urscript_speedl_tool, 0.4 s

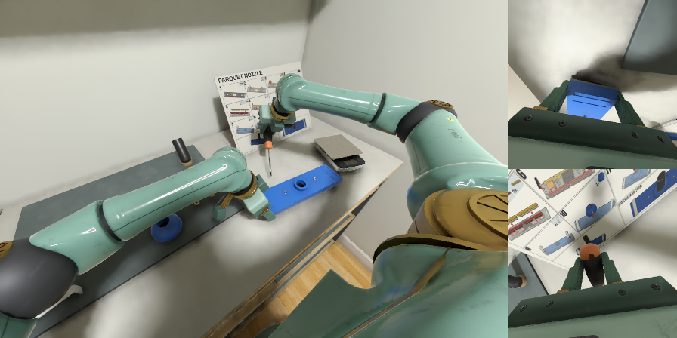R 51 338 551, -23 84 49, 97 18 15, 33. L 27 422 283, 38 90 20, -47 0 88, 79. Base. Head -37 44. Camera 449, 0 70 72, 100 0 0

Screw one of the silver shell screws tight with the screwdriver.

speedl(in_tool([-0.088, -0.074, -0.105, 0.11, 0.35, -0.80]), a=5) # right
rq_move(184) # right
speedl(in_tool([0.000, 0.000, 0.000, 0.00, 0.00, 0.00]), a=5) # left
rq_move(94) # left
set_base([0.000, 0.000, 0.000])
set_head([0.00, 0.00])
